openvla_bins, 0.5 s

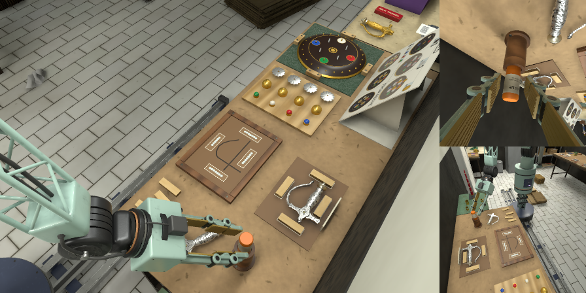R 32 225 755, 77 25 59, -17 -80 57, 50. Base. Camera 1666, 0 -58 -82

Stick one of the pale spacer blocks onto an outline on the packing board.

59 103 157 128 99 88 132 128 128 128
